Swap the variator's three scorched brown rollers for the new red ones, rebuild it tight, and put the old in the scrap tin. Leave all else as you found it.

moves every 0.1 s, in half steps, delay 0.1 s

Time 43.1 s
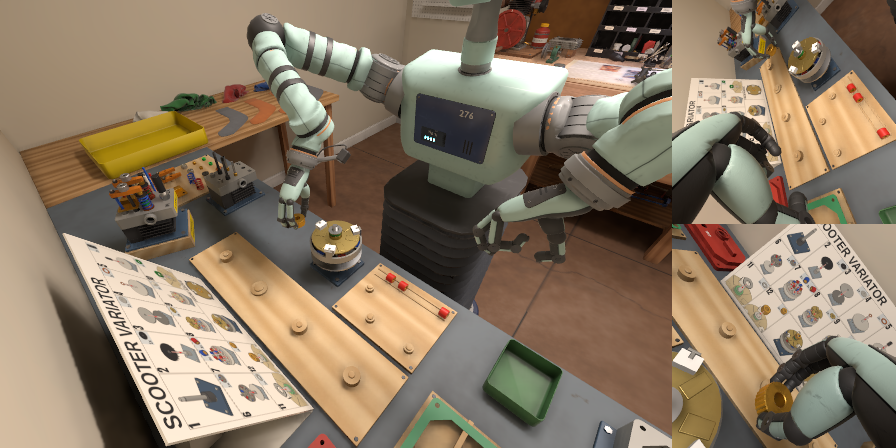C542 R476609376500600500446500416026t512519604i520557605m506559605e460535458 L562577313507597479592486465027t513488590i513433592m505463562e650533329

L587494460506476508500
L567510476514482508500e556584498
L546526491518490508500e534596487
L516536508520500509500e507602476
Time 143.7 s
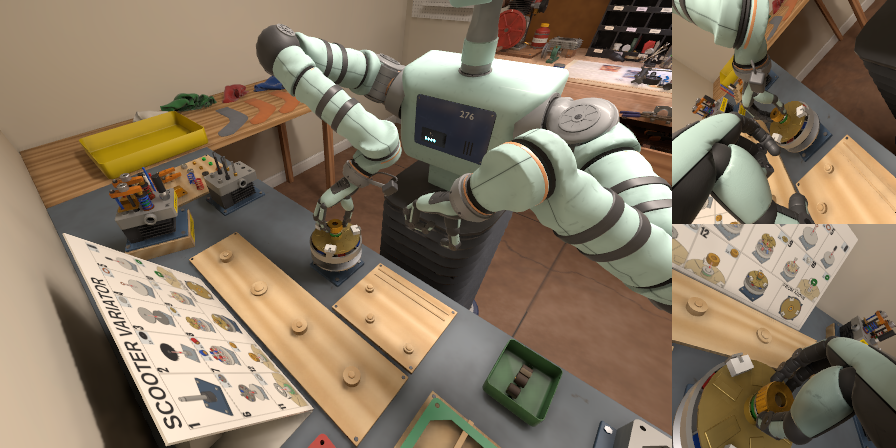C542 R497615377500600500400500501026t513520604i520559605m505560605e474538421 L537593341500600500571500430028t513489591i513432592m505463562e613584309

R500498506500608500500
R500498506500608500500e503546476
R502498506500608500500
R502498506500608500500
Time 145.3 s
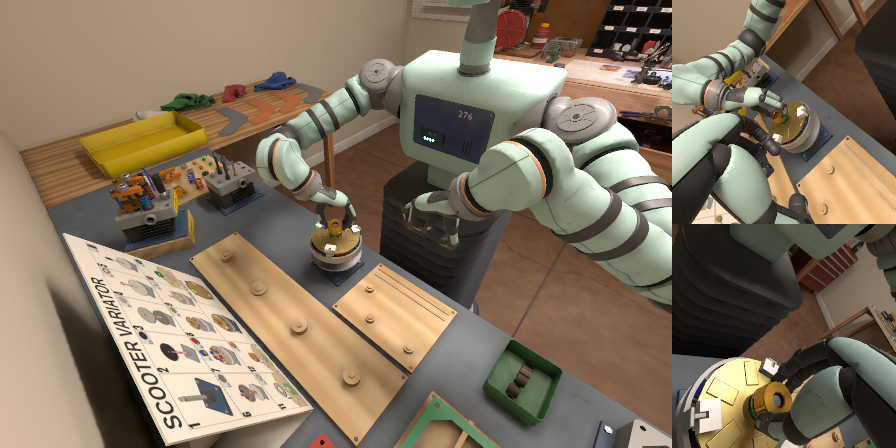C542 R497615378500600501598500482027t513519604i520558605m505558605e466602445 L536593342500600500571500430028t513489591i513432592m505463562e613584309

R502498498496596502500t501499500i500501500m500500499
R502498500496518500500t501499500i500502500m500501500e510516508
R500498500498436500500t502499500i500503500m500502500
R500498498498398502500t501499500i500503500m500503500
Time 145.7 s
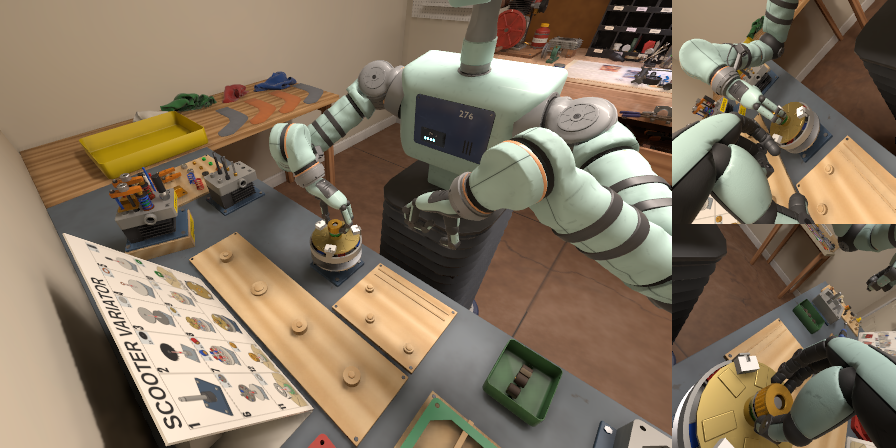C542 R497615378500600500586500449031t513516605i520559605m505560605e467606448 L537592342500600500571500430028t513489591i513432592m505463562e613584310

R498498500498390502500t500497500i500503500m500504500
R500496502500390500500e482408436
R502496502500392500500i500502500
R502496502498392500500t499500500
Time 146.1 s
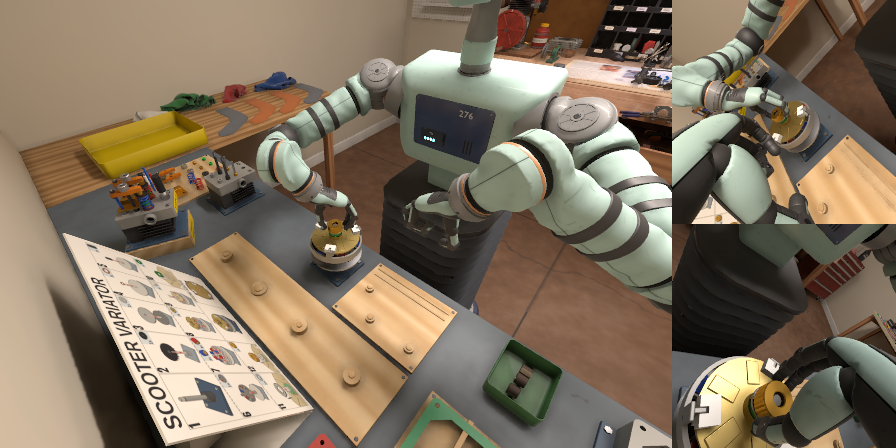C542 R497615377500600501596500529037t514513605i520563605m505563605e463586435 L536593342500600500571500430028t513489591i513432592m505463562e613584309

R500494502498390500500i500501500m500501500
R500496502500390500500t499501500i500501500
R500498502500390502500
R500498504498392500500
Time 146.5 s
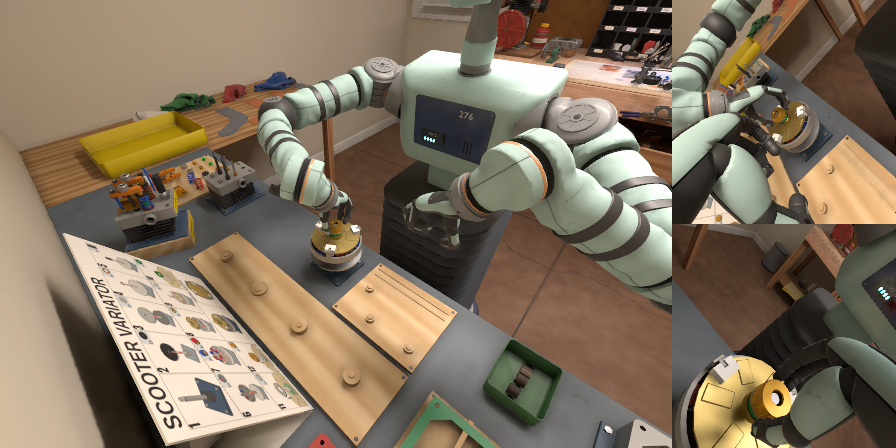C542 R497615377500600500544500590038t513513605i520564605m505564605e468563421 L537593342500600500571500430028t513489591i513432592m505463562e613584309

R500496504500392500500e535428465
R500496504500390500500
R500496502500390500500
R500498502500390500500
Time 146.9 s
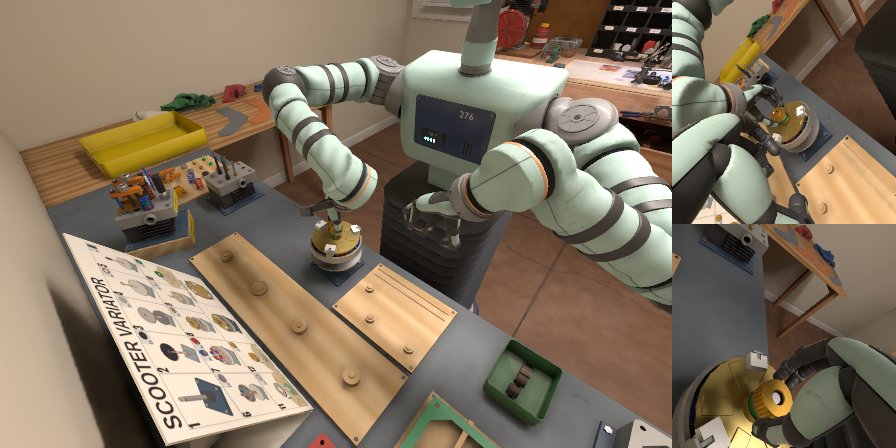C542 R497615377500600500463500593038t513514605i520564605m505564605e475548416 L537593342500600500571500430028t513489591i513432592m505463562e613584309

R500498504500392500500e506460508
R500496504500392500500
R500496502500392500500
R500496502500392500500
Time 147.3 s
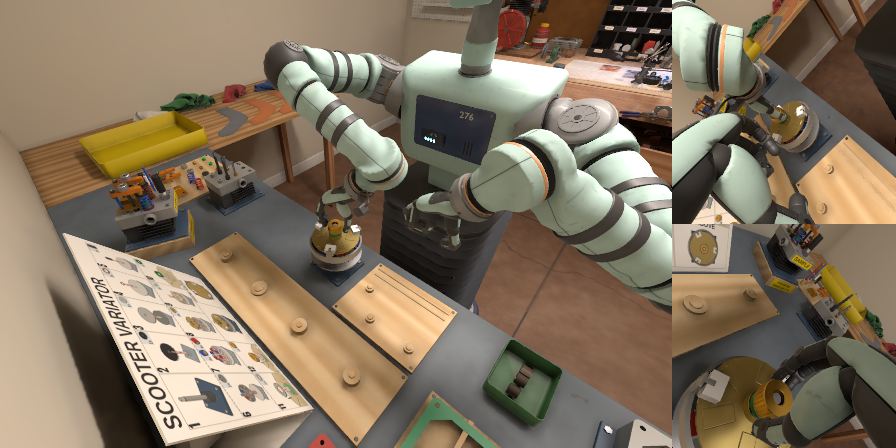C542 R497615377500600500406500535038t513514605i520564605m505564605e475538419 L537593342500600500571500430028t513489591i513432592m505463562e613584309

R500498502500392500500e469482551
R500498504500394500500
R500498504500394498500
R500498502500392498500
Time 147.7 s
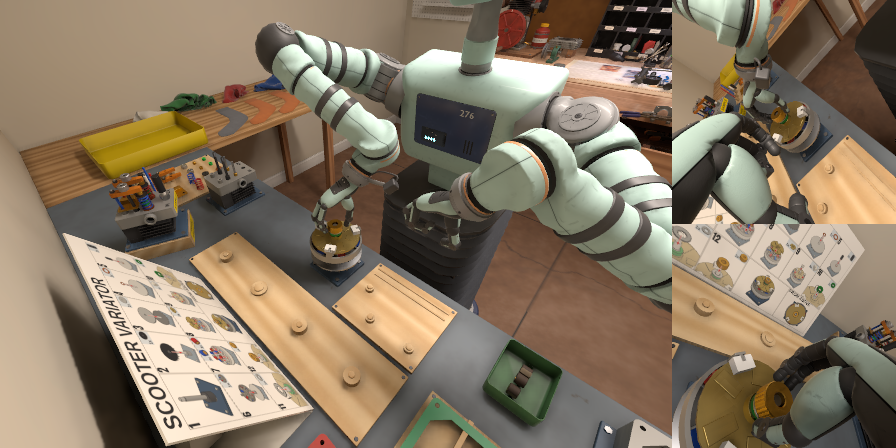C542 R497615377499600500411499455038t513514605i520564605m505564605e467535433 L537593342500600500571500430028t513489591i513432592m505463562e613584310

R500498502500392498500t500503500i500498500m500498500
R500498504500392498500t500509500i500492500m500492500
R498496502498400498500t500502500i500499500m500499500
R498496500498440498500t501508498i500497499m500497499
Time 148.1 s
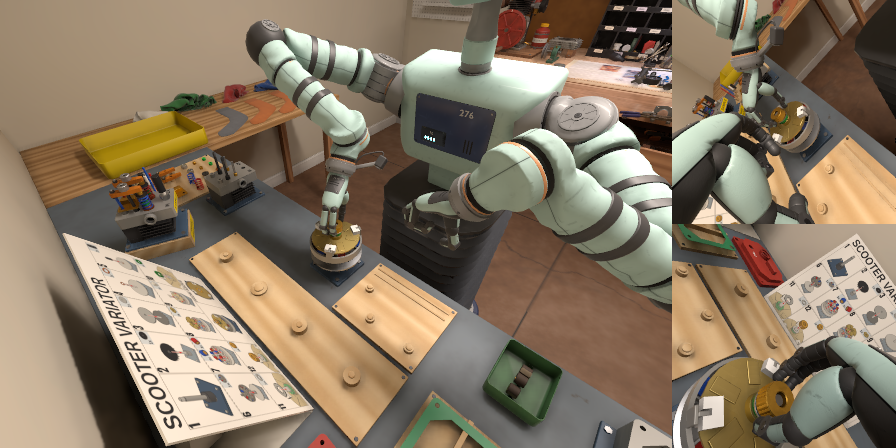C542 R497615377499600501473500404030t513518605i520560605m505561605e460537452 L536593342500600500571500430028t513489591i513432592m505463562e613584310

R498496500498480498500t501514496i499495499m500494498
Rt501520494i499491498m500491497
hold
R500498500500510500500t500520494i499490498m500491497
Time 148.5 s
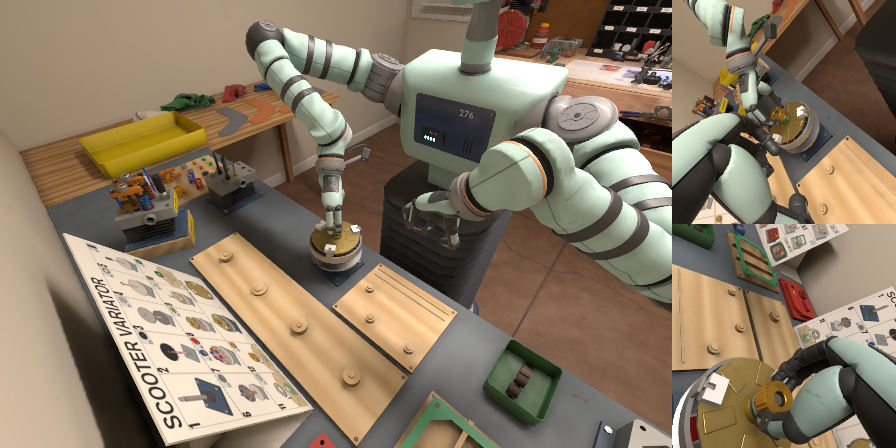C542 R497615378500600499491499400027t514520604i520559605m505560604e459538455 L537593342500600500571500430028t513489591i513432592m505463562e613584310

R500498500502548500500i499491498
R500498500502588500500
R500498500500606500500
R500498500498608500500
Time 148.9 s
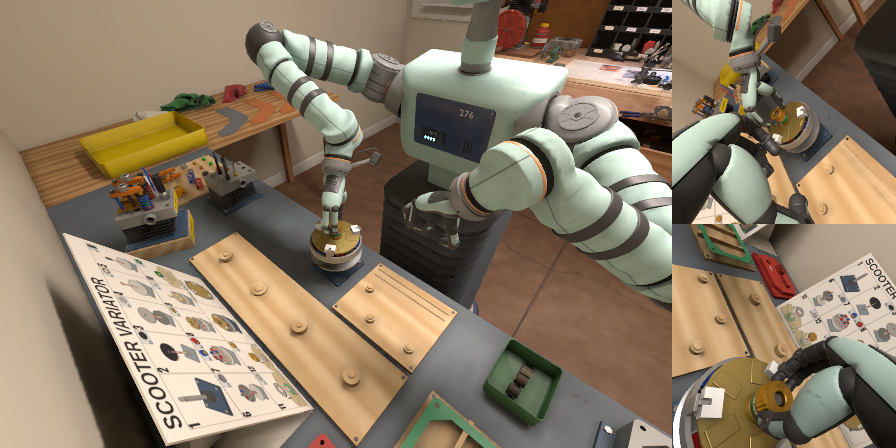C542 R497615377500600500449500414026t513520604i520559605m505560604e462537442 L537593342500600500571500430028t513489591i513432592m505463562e613584310

R498498502498608500500
R498498504500610502500
R498498504502610502500
R500498504500608500500
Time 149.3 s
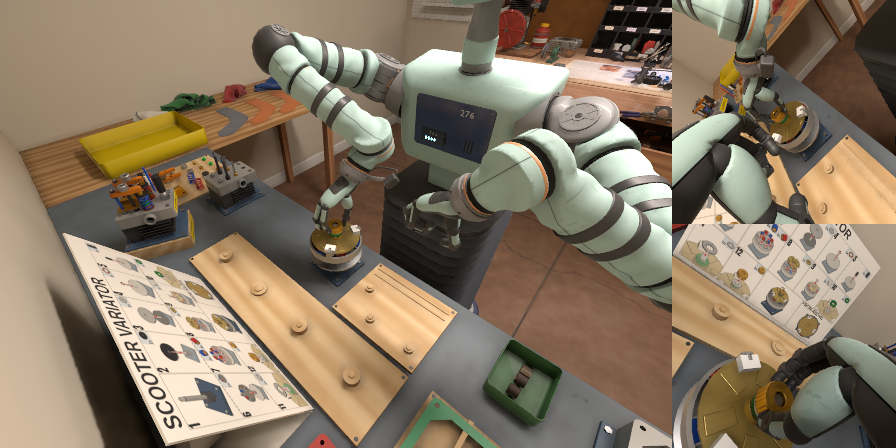C542 R497615377500600499402500479026t512520604i520558605m506560604e472537424 L537593341500600500571500430028t513489591i513432592m505463562e613584310

R500498506500608500500
R500498506500608500500
R500498506500608500500
R502498506500608500500t503520494m499490497e496548486
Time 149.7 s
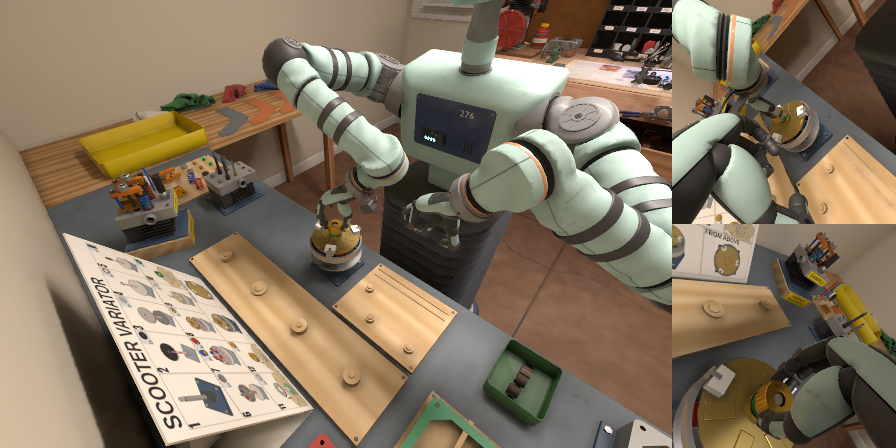C542 R497615377500600500419500558026t513521604i520559605m506560604e475543416 L537593341500600500571500430028t513489591i513432592m505463562e613584310

R502498506500608500500
R502498506498606498500
R502498506498608498500
R502498504500608500500e467578531
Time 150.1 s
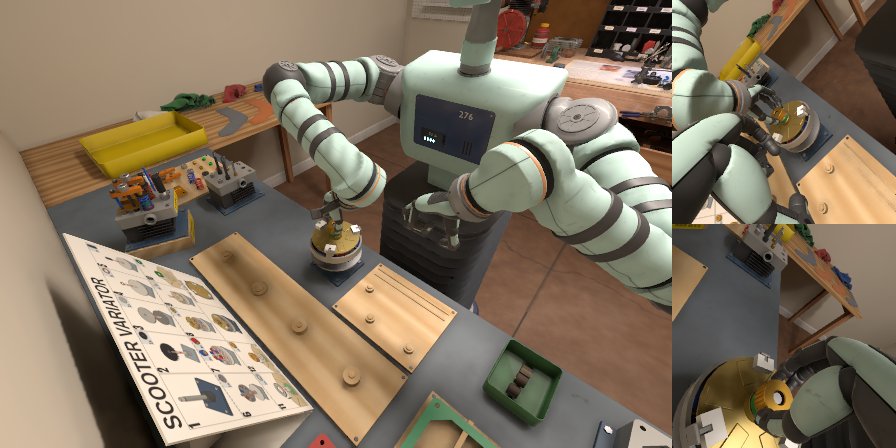C542 R497615377500600499487500599026t516521604i520559605m505559604e471555418 L536593341500600500571500430028t513489591i513432592m505463562e613584310

R504498504500608500500t498520494i498490498
R504498504498608500500
R504498504498608500500
R504498502498608498500m500493498e484608562
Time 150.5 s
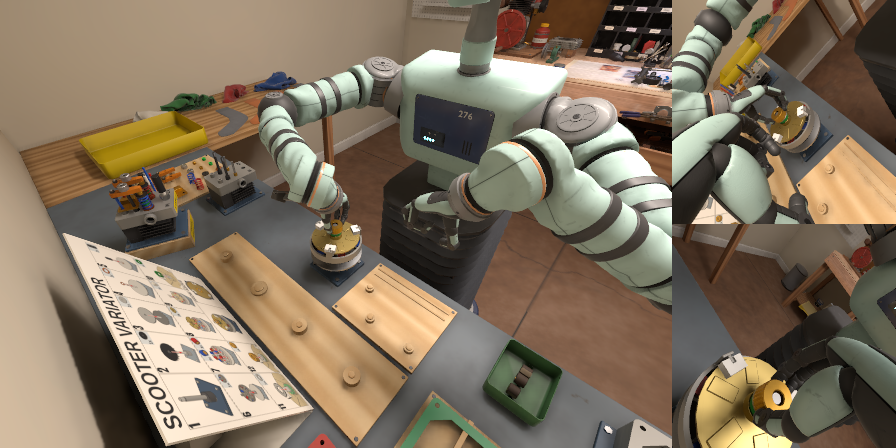C542 R496615377499600500564500577026t516520604i520558605m505559604e464575428 L536593342500600500571500430028t513489591i513432592m505463562e613584310

R504498502498608500500
R504498502498604500500
R504498500498582500500
R504498498498558500500i499494498e511556530
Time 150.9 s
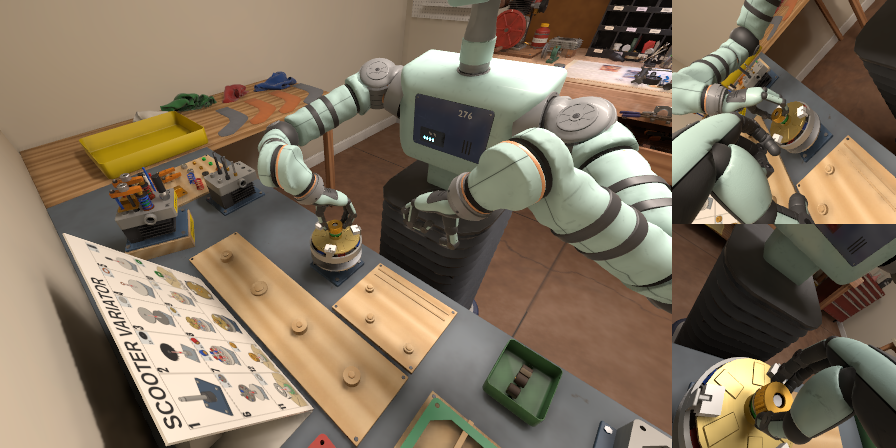C542 R497615378500600501600500509026t511519604i520557605m505559605e464595441 L536593342500600500571500430028t513489591i513432592m505463562e613584310

R504498498498538500500
R502498496498524502500t506522494m499492497
R502498496498512502500
Rt509522494m499491497
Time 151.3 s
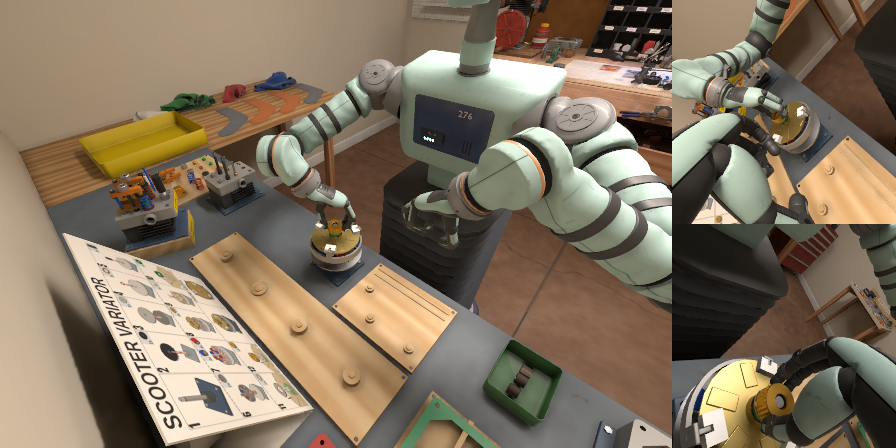C542 R497615378500600501599500484026t508520604i520557605m505560605e465601444 L536592342500600500571500430028t513489591i513432592m505463562e613584309

hold
R502498498496500502500
R502496502500500500500t510522493i498494498
hold
hold
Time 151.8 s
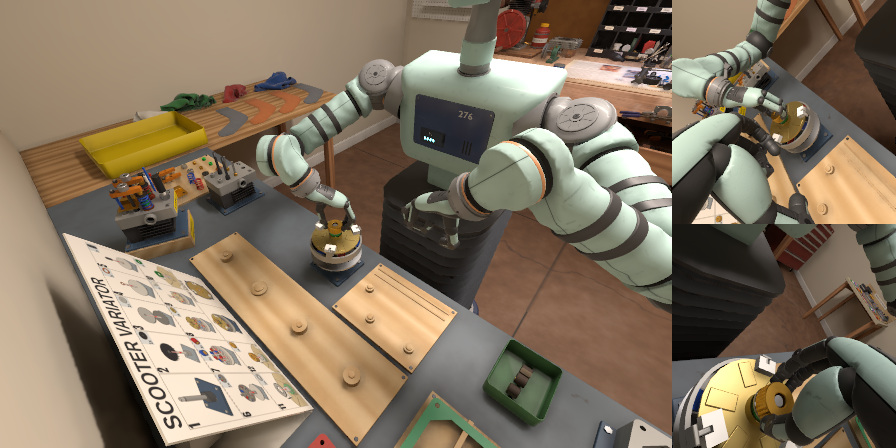C542 R497615378501600502599499484026t508520604i520557604m505559605e465600444 L536593342500600500571500430028t513489591i513432592m505463562e613584309

hold
R504498500496494502500t509519495i499494499m500493498
R504498498494488504500t504508499i499497500m500497499
R504498500494482504500t499500500i500501500m500501500
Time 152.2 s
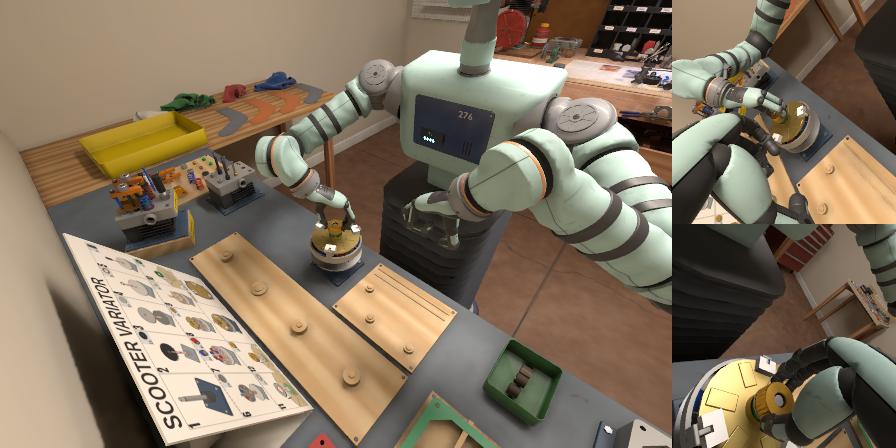C542 R497615378501600502599499487026t509519604i520557605m505559605e465599443 L536593342500600500571500430028t513489591i513432592m505463562e613584309

R504498502496474502500t499501500
R502498502498458502500t500501500m500501500
R500498500498450502500t500501499i500502500m500502500
R498498500498466500500t499500499i500503500m500503500
